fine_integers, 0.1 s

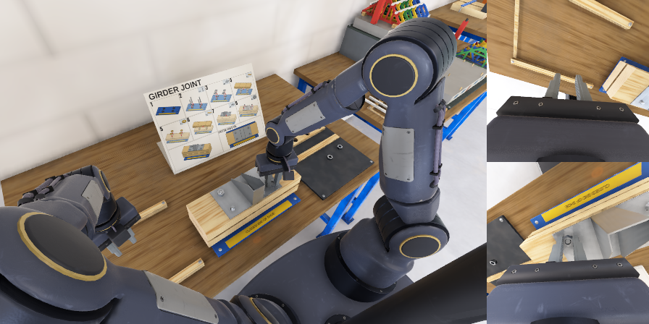R 382 -111 109, 1 0 -100, 26 97 0, 18. L 376 326 171, 0 0 -100, 35 -94 0, 29. Base. Camera 33 234 760, 54 -36 -76, -52 -85 3
38245,-11076,10948,4091,31096,0,1806,37637,32598,17134,30907,5508,-21,2897,0,0,0

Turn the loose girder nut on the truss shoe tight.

38131,-11014,10913,11527,29262,-9,6,37632,32594,17127,30913,5508,-8,2897,-3,0,1
